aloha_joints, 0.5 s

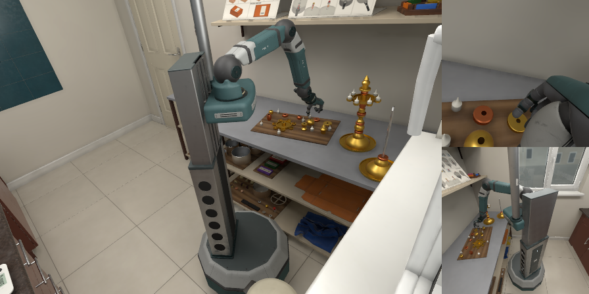R joints -46 72 91 -23 28, 460 461 104, -13 28 -95, 91 41 0, 35, tips 15 12 124, 15 81 125, 7 44 74. Torso joints 810. Base. Camera 244 -1036 865, -21 82 -53, 98 15 -15
[-0.808, 1.250, 1.589, -0.403, 0.495, 0.37, 0.015, 0.012, 0.124, 0.015, 0.081, 0.125, 0.007, 0.044, 0.074, 0.810, 0.000, 0.000, 0.000]

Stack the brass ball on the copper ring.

[-0.851, 1.424, 1.402, -0.392, 0.499, 0.37, 0.015, 0.012, 0.124, 0.015, 0.081, 0.125, 0.007, 0.044, 0.074, 0.810, 0.000, 0.000, 0.000]
